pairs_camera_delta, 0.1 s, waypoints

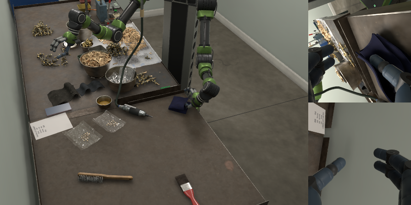R -543 -278 1771, -57 76 -32, -21 -51 -83, 45, tips 0 -32 145, 12 31 146, -12 31 146. L 197 -26 1964, -47 -9 88, -21 98 -1, 57, tips 0 25 146, 12 -49 147, -12 -49 147. Camera 1286, 2 -77 -64

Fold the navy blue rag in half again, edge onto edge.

R: position x=-1 y=+0 z=+1 rotation rx=+0.2 ry=+0.3 rz=-0.8 grip=+1 thumb thumb_x=+0 thumb_y=+0 thumb_z=+0 index index_x=+0 index_y=+0 index_z=+0 middle middle_x=+0 middle_y=+0 middle_z=+0 | L: position x=+2 y=+3 z=-6 rotation rx=-0.2 ry=+0.1 rz=-0.2 grip=+1 thumb thumb_x=+0 thumb_y=+0 thumb_z=+0 index index_x=+0 index_y=+0 index_z=+0 middle middle_x=+0 middle_y=+0 middle_z=+0
